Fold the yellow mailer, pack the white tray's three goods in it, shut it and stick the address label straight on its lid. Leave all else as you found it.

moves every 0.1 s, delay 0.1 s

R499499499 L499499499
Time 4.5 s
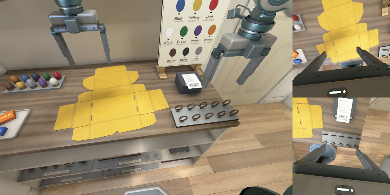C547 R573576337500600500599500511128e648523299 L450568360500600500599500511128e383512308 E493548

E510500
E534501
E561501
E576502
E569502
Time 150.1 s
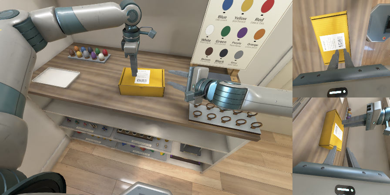C548 R531590364454540579504412547040e643565287 L485597381500600500492500400031e405534345 E513548

L431492501500500500509e449499474
L437493500
L446494499
L464496499
hold
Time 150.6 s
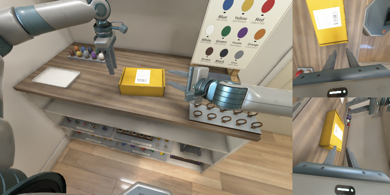C548 R531590364454540579504412547040e644565287 L460594382501600500492500400040e387534335 E513548

hold
hold
L500499499
hold
hold
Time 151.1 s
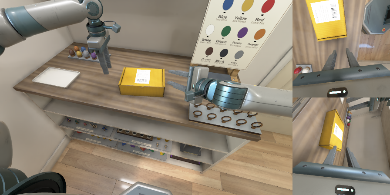C548 R531590364454540579504412547040e644565287 L456594382500600500492500400040e386535335 E513548

hold
L501499499
hold
hold
hold
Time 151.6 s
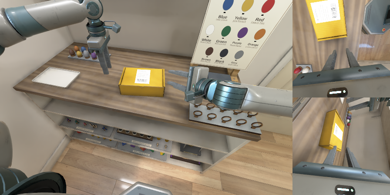C548 R531590364454540579504412547040e644565287 L457594382500600500492500400040e386534335 E513548

done
